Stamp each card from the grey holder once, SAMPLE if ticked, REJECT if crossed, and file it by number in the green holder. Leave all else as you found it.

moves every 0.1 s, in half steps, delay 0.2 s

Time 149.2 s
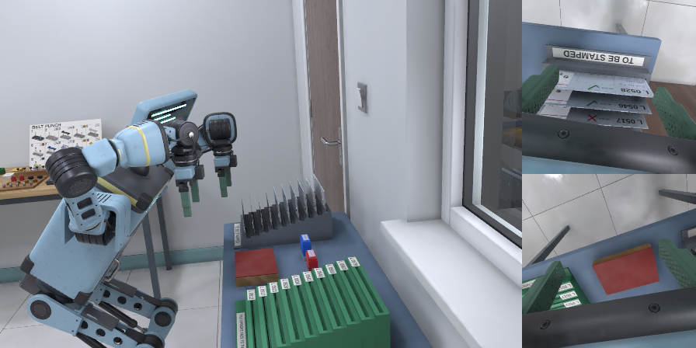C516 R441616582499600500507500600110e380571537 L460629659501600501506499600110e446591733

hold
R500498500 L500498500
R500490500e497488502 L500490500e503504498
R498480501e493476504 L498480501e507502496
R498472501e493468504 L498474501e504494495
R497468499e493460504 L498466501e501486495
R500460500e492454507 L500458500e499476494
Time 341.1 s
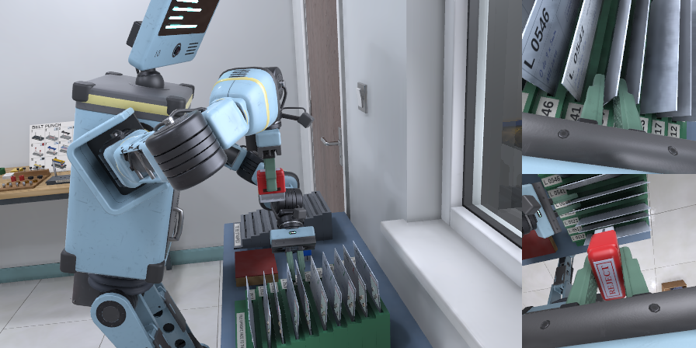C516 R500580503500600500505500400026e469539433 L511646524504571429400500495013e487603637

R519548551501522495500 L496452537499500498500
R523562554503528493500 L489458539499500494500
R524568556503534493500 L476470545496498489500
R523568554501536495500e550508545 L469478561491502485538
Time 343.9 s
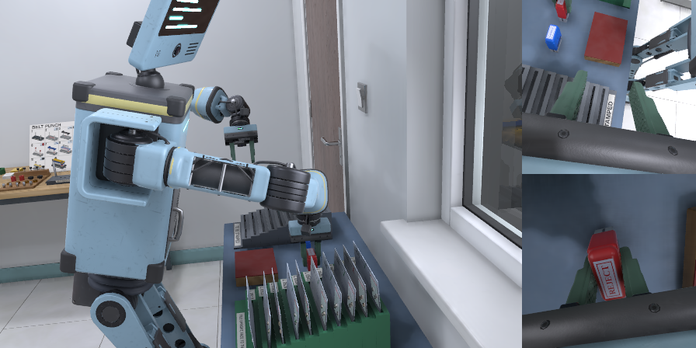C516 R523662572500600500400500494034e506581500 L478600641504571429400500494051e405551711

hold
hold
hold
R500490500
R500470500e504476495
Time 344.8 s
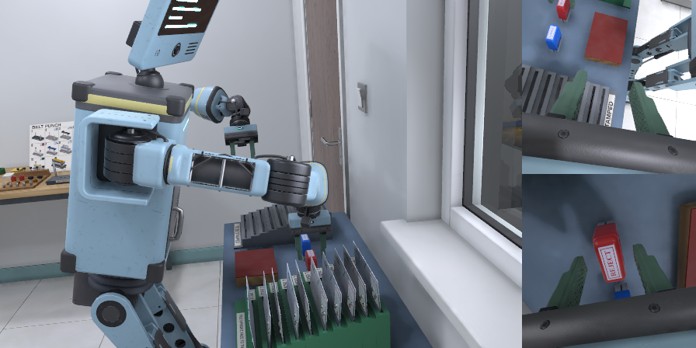C516 R523651572500600500400500494055e508573498 L478600641504571429400500494051e406551711

R498412501
R498436501
R500462500
R500484500
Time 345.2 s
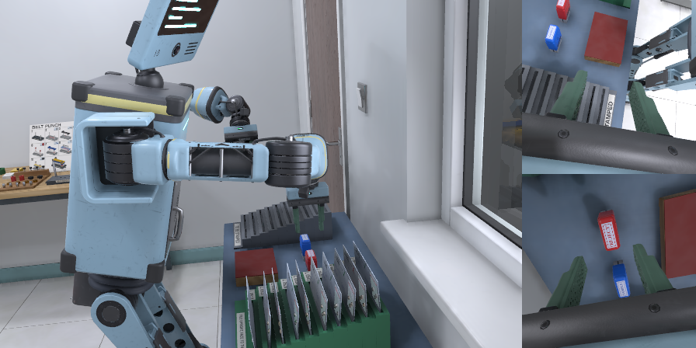C516 R523632572500600500400500494055e509563496 L478600641504571429400500494051e406551711

hold
hold
hold
hold
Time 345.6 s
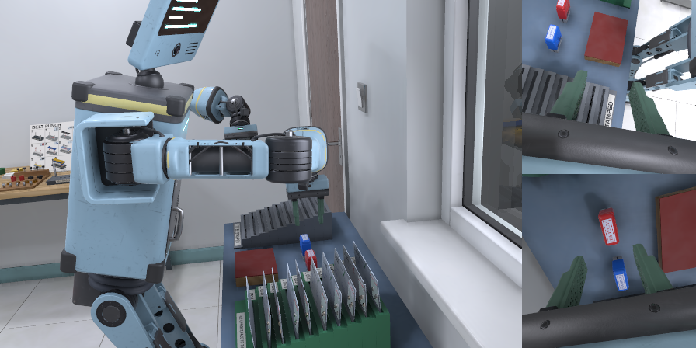C516 R523630572500600500400500494055e509562496 L478600641504571429400500494051e406551711

hold
hold
hold
hold
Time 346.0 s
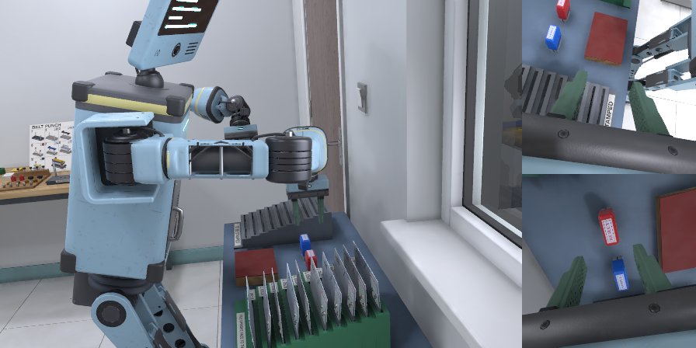C516 R523630572500600500400500494055e509562496 L478600641504571429400500494051e406551711

hold
hold
hold
hold
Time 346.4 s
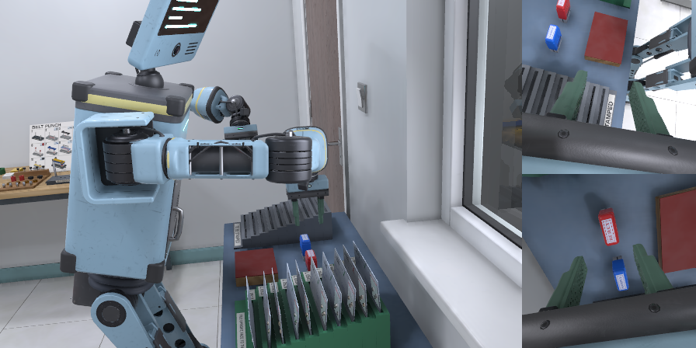C516 R523630572500600500400500494055e509562496 L478600641504571429400500494051e406551711

done
